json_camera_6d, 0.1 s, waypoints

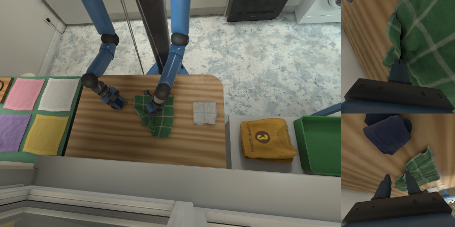R -285 -51 911, 51 50 70, 54 -82 20, 40. L -126 20 921, -39 58 71, 74 -27 62, 2. Base. Camera 1028, -12 -32 -94
{"right": {"position": [-0.285, -0.051, 0.911], "rotation": [-0.677, -0.276, 0.683, 0.535, -0.821, 0.199], "gripper": 0.040}, "left": {"position": [-0.126, 0.020, 0.921], "rotation": [-0.551, -0.769, 0.323, 0.736, -0.265, 0.623], "gripper": 0.002}, "base": [0.000, 0.000, 0.000]}

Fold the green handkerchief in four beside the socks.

{"right": {"position": [-0.268, -0.035, 0.910], "rotation": [-0.706, -0.222, 0.672, 0.475, -0.853, 0.217], "gripper": 0.025}, "left": {"position": [-0.127, 0.020, 0.921], "rotation": [-0.551, -0.770, 0.321, 0.733, -0.263, 0.627], "gripper": 0.002}, "base": [0.000, 0.000, 0.000]}
